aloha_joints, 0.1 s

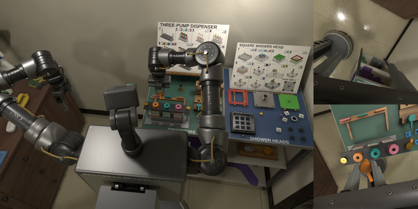R joints 116 3 -112 94 -67 25 4, 508 -32 1094, 0 0 -100, -5 -100 0, 26. L joints 149 60 -132 128 -84 27 -113, 380 421 1166, 0 0 -100, 99 16 0, 110. Torso joints 798. Base. Camera -260 -150 2057, 58 11 -81, 11 -99 -6
[2.602, 1.049, -2.309, 2.226, -1.460, 0.480, -1.965, 1.00, 2.030, 0.044, -1.959, 1.642, -1.177, 0.433, 0.073, 0.24, 0.798, 0.000, 0.000, 0.000]

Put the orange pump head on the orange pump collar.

[2.603, 1.048, -2.308, 2.227, -1.460, 0.481, -1.962, 1.00, 1.978, -0.021, -1.956, 1.608, -1.161, 0.392, 0.110, 0.19, 0.798, 0.000, 0.000, 0.000]
